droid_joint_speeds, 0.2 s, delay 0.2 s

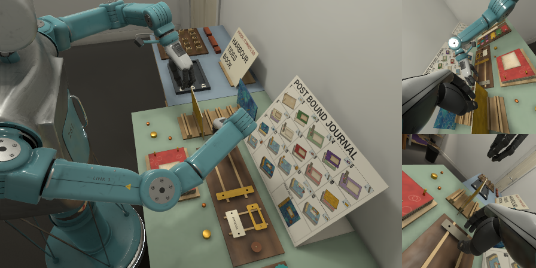R joints 73 13 -53 57 83 -78 -59, 586 -52 60, 0 0 -100, 0 100 0, 32, tips 15 23 124, 21 70 125, 4 71 125. L joints 88 45 -66 113 82 -71 10, 493 111 208, 0 0 -100, -57 82 0, 6, tips 15 -36 125, 21 -57 125, 4 -57 125. Torso joints 258. Base. Camera 368 -622 781, 17 65 -74, 97 -25 1

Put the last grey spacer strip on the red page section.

[-0.09, -0.07, -0.01, -0.16, -0.04, 0.11, -0.15, 0.67, 0.000, 0.000, 0.000, 0.000, 0.000, 0.000, 0.000, 0.000, 0.000, 0.00, 0.00, 0.00, 0.00, 0.00, 0.00, 0.00, 0.94, 0.000, 0.000, 0.000, 0.000, 0.000, 0.000, 0.000, 0.000, 0.000, 0.000, 0.000, 0.000, 0.00]
